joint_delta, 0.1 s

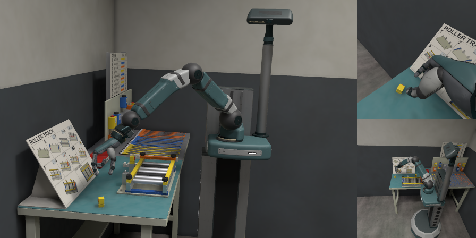R joints 51 42 86 12 29, 517 -521 132, 29 9 -95, 28 -96 -1, 22, tips 15 21 124, 15 73 125, 6 43 73. Torso joints 645. Base. Camera 1887 -149 628, -98 -6 -19, -7 100 4

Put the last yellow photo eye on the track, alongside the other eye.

R486551454490507499t501500500i501500500m500500500
